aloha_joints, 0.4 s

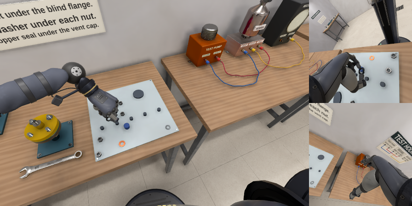R joints 132 59 -86 101 -86 98 -138, 479 -292 509, 0 0 -100, 100 0 0, 96, tips 15 -12 123, 21 106 124, 4 106 125, -13 107 122, -28 104 102. L joints 77 39 -92 89 117 -74 -86, 466 118 85, 1 -1 -100, 62 79 0, 9, tips 18 -30 107, 18 -63 108, 6 -44 65, -10 -41 58, -22 -41 53. Torso joints 744. Camera 124 -13 602, 60 -10 -79, -17 -99 0
[1.344, 0.676, -1.600, 1.548, 2.050, -1.291, -1.505, 0.09, 0.018, -0.030, 0.107, 0.018, -0.063, 0.108, 0.006, -0.044, 0.065, -0.010, -0.041, 0.058, -0.022, -0.041, 0.053, 2.301, 1.033, -1.496, 1.761, -1.499, 1.707, -2.407, 1.00, 0.015, -0.012, 0.123, 0.021, 0.106, 0.124, 0.004, 0.106, 0.125, -0.013, 0.107, 0.122, -0.028, 0.104, 0.102, 0.744]

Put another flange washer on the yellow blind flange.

[1.398, 0.761, -1.610, 1.521, 2.082, -1.559, -1.824, 0.00, 0.017, -0.033, 0.105, 0.019, -0.058, 0.105, 0.006, -0.044, 0.065, -0.010, -0.041, 0.058, -0.021, -0.041, 0.053, 2.300, 1.034, -1.497, 1.764, -1.500, 1.706, -2.405, 1.00, 0.015, -0.012, 0.123, 0.021, 0.106, 0.124, 0.004, 0.106, 0.125, -0.013, 0.107, 0.122, -0.028, 0.104, 0.102, 0.745]
